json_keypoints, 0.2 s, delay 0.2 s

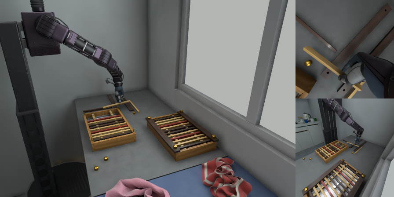R 446 -97 44, -12 -79 -60, 11 59 -80, 2, tips 13 28 104, 13 50 105, 5 37 55, -8 34 50, -17 32 45. Base. Camera -52 -1330 614, 47 80 -38, 86 -51 -1
{"arm": {"points": [460.5, -1.7, 115.8, 444.7, -103.2, 52.8, 447.2, -90.1, 35.0], "thumb": [12.8, 28.3, 104.2], "index": [13.2, 49.6, 105.1], "middle": [5.3, 36.7, 55.1], "ring": [-8.0, 33.6, 50.0], "little": [-16.9, 32.2, 45.5]}, "base": [0.0, 0.0, 0.000]}

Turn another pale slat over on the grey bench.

{"arm": {"points": [468.6, -2.3, 108.2, 445.9, -102.0, 44.5, 448.0, -90.2, 28.5], "thumb": [13.8, 38.8, 100.6], "index": [15.1, 39.3, 101.6], "middle": [5.2, 36.7, 55.2], "ring": [-8.2, 33.9, 50.2], "little": [-16.3, 32.1, 45.6]}}
